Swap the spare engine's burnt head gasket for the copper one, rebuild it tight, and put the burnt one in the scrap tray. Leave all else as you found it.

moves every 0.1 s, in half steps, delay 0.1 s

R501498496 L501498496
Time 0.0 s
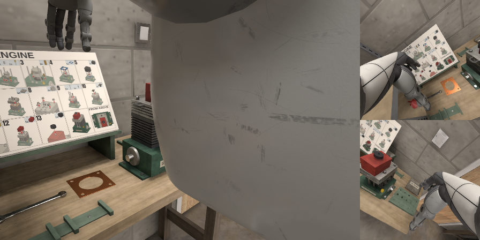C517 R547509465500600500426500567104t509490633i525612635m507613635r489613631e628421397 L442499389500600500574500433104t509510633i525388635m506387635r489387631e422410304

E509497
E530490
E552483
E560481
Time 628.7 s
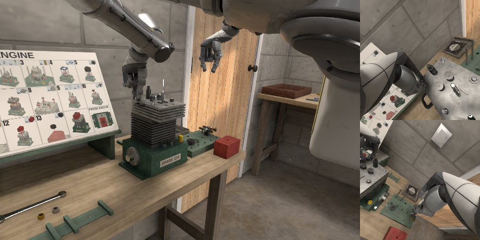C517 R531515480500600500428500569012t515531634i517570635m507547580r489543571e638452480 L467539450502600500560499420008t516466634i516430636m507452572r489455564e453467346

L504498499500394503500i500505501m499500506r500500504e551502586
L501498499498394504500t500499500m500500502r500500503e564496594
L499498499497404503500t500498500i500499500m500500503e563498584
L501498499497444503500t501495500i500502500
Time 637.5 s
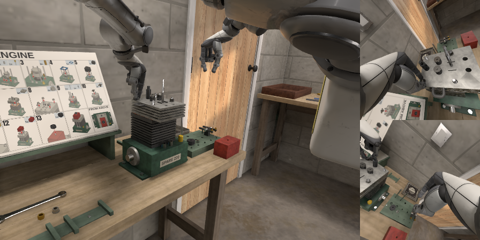C517 R531515480500600500428500569012t515531634i517570635m507547580r489543571e638452480 L467539450500600500475500403002t516462634i517437636m507452569r489455561e452462342

L502500496500442500500t500501500i500499500e497506497
L502500496500428500500
L500500497500414500500t499503500i499497500
L501500499501400501500t500502500
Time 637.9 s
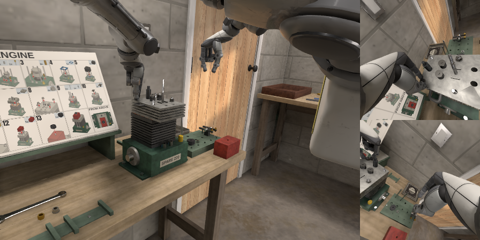C517 R532515480500600500428500569012t515531634i517570635m507547580r489543571e638452480 L467539450500600499510499400004t516464634i517435636m507452571r489455562e452462341

L501500499501394501500i499497500
L503498500501394501500i500499500e535506575
L501498499500394503500m500500501r500501501
L501498499498396504500t500501500m500501503r500501503e554500589
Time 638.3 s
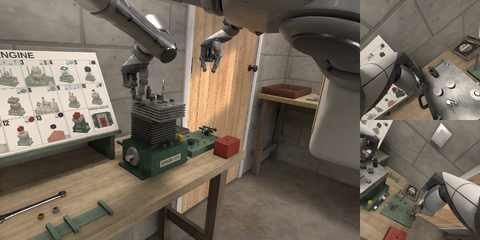C517 R531515480500600500428500569012t515531634i517570635m507547580r489543571e638452480 L467539450502600500575499434007t516465634i516432636m507452571r489455562e455465350

L501498499497396503500m500500502r500501504
L501498499499404501500t500499501i500503500m500500508r500500508
L503498497499444501500t500497501i500506500m500500507r500500506
L502498496497484503500t501496500i500501499
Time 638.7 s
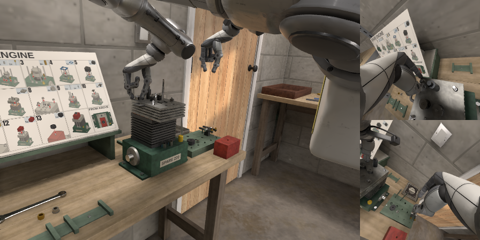C517 R531515480500600500428500569012t515531634i517570635m507547580r489543571e638452480 L467539450501600501600499501007t516466634i517432636m507453575r489457568e466467366

L502500496499498501500t501494500i500501499
L502500496499496501500t501497499i501506499
L500500497500500500500t500493498i501509499m500500498r500500499
L499500499500514500500t501490497i502512497m500500496r500500497e496494493
